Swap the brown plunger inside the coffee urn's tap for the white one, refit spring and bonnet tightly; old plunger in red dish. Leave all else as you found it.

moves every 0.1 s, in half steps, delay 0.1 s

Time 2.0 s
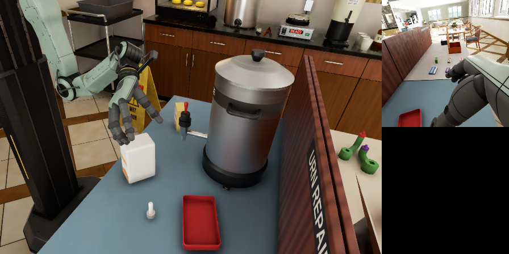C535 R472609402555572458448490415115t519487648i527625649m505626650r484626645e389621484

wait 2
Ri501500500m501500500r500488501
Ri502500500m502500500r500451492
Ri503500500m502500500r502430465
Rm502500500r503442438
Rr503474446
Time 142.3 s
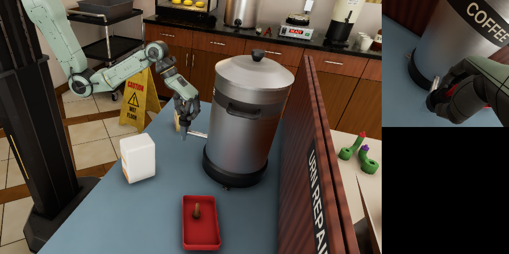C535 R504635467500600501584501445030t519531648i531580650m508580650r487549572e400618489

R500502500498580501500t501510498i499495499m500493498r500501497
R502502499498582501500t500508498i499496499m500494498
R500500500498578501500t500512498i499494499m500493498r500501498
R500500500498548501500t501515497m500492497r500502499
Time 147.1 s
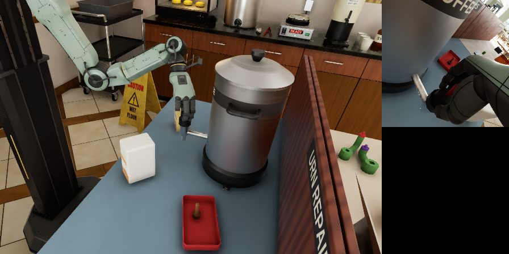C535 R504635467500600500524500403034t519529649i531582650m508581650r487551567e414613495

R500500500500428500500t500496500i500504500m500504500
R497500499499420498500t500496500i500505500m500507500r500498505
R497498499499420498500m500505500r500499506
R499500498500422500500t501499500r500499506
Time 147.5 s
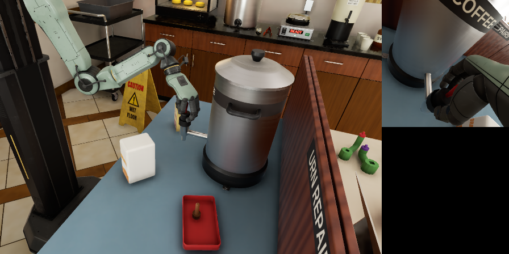C535 R504635467499600500570500428042t519525649i531586650m508587650r487550570e405617492

R500502500502424499500r500499507
R500500500502426499500r500499506
R499498498502428499500
R499498498502428499500
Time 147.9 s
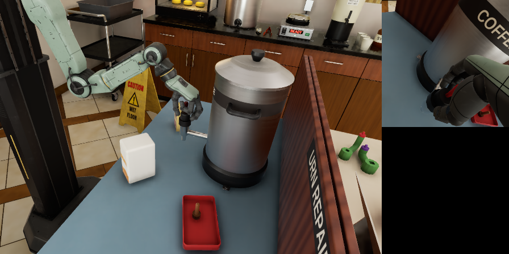C535 R504635467499600500597501478044t520525649i531587650m508588650r487549578e400618487

R499500498502426499500
R502500499502424499500
R502500499500422500500t500502500i500497500m500497500r500500501
R499500498500420500500t500505500i500494500m500494500
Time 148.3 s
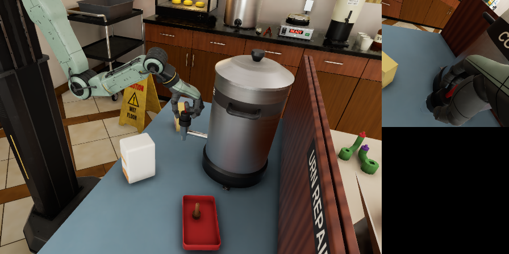C535 R504635467500600499594500534044t520525649i531587650m508588650r487549579e404616481

R499500498503418501500i500494500
R499500498503442501500t500504500i500496500m500495500
Rt500499500m500499500
R498500501501526502500t500510498i499494498m500495498r500500499
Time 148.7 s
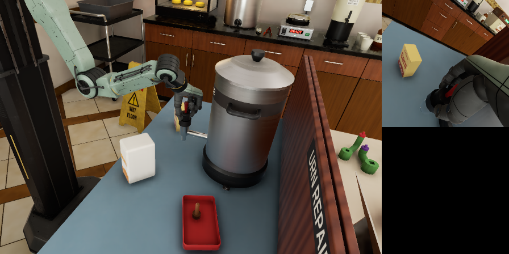C535 R504635466500600500567500574034t520529649i531582650m508581650r487549580e414610474

R498500501500566500500t501522494i498488497m499489496r500500496
R498500501500580500500t503529491i498485495m499486494
R498498501500580500500t504527492i498486496m499488495r500500496
R501498502500580500500t504524493r500500497
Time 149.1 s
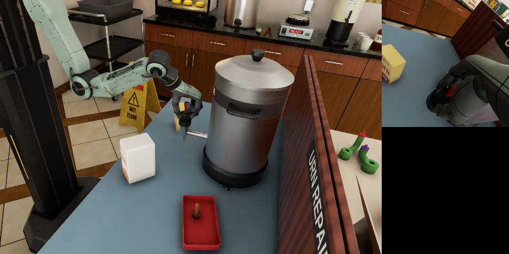C535 R504636467500600500593500536029t519531648i531580650m508580649r487549576e407615478

R500498500499578498500t504523494m500489496r500500497
R500498500497574499500t503521494i498488497m500490497r500500497
R501498502498572501500t502519495i498489497m500491497r500501497
R501498502500574500500t502517496i499489498m500492498r500501497
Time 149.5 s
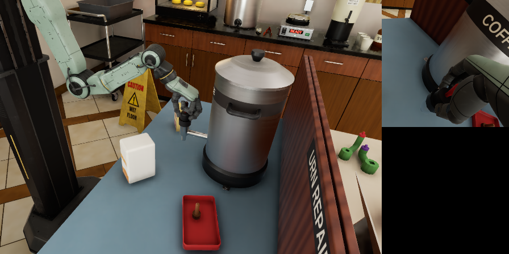C535 R504636467500600500598501479030t519531648i531580650m508579649r487549572e400618486

R500498500499574498500t502515497i499490498m500493498r500501497
R500498500497574499500i499491498r500501497
R501500502498576501500t502513497i499493498m500495498
R501500502499578503500t501510498i499494499m500496499r500501498
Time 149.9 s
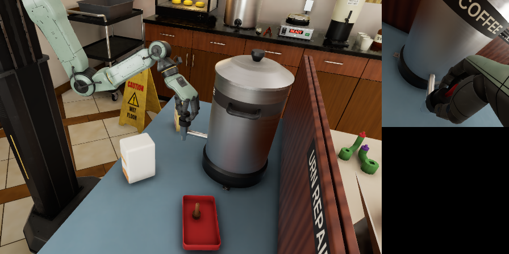C535 R504636467500600500571500430030t519530649i531580650m508579650r487551568e401618491

R501500502501582502500t501508499i499495499m500497499
R501500502500572500500t501507499
R501500502498540501500t501506499i499496499m500498499
Rt502505499r500500501
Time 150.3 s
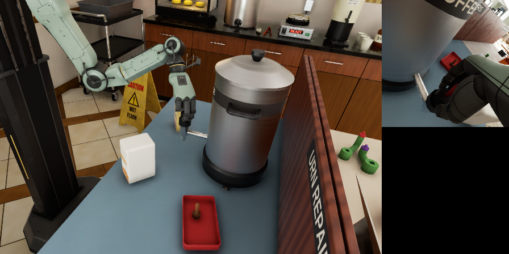C535 R504636467501600500525500403031t519530649i531580650m508580650r487551567e412614494

R500500500t502504499r500500502
Rt502503499i500497499m500498499r500499503
Rt501502500i500498500m500499500r500499501
Rt500501500i500499500m500500501r500500499
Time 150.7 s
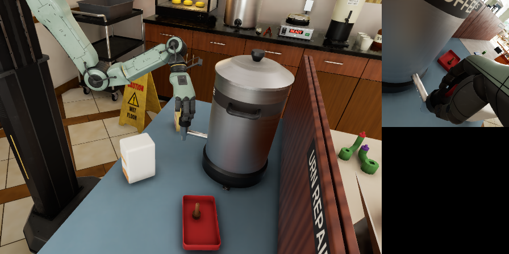C535 R504636467500600500523500403032t519529649i531580650m508580650r487551569e414613495

Rt499500500i500501500m500501500r500501498
Rm500501500
R500500500500486500500t500499500i500501500m500501500
R500500500500452500500t500499500i500501500m500502500
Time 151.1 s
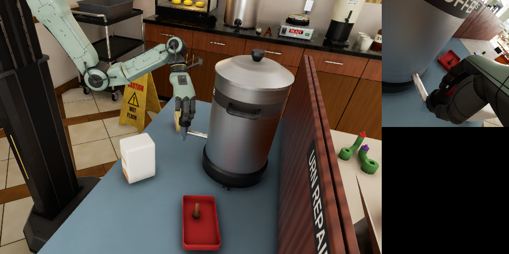C535 R504636467500600500525500403034t519528649i531582650m508581650r487551568e414613495

R500500500500426500500t500496500i500504500m500505500
R497498499500420500500i499506500m500506500r500498505
R497498499500422500500t501497500r500499506
R499500498501424497500t501499500i500502500r500499506
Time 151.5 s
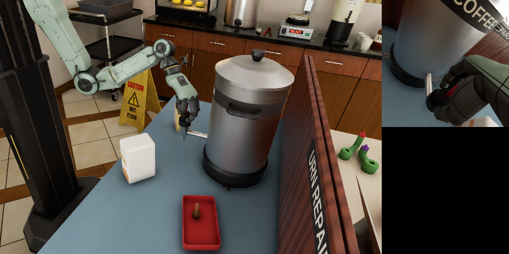C535 R504635467499600500571501429043t519525649i531587650m508587650r487550570e405617492

R502502499501424497500r500499506
R500500500502426499500m500500499r500499506
R499500498502426499500r500499504
R499500498502426499500
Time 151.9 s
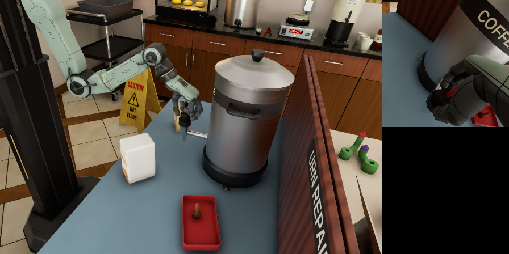C535 R504636467500600500598500479044t519524649i531588650m508588650r487549578e400618487

R499500498500428500500r500500501
R501500497500426500500t500503500i500496499m500498500r500500501
R499500498503422501500t500505500i500493499m500496500
R499498498503420501500t500505500i500494500
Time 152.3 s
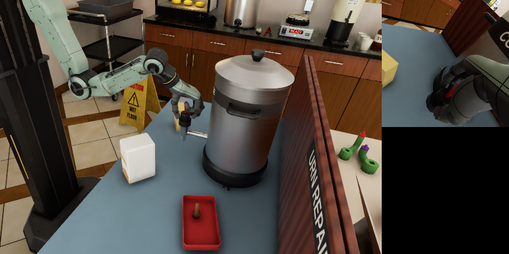C535 R504636467500600499594500535041t520526649i531585650m508587649r487549580e404616481

R501498497502440499500t500504500i500496500m500496500
R500500500500472500500t500504500m500496500
R500500500501516502500t500508498i499496499r500500499
R500500500501558502500t501523494i498489497m500492497r500500497
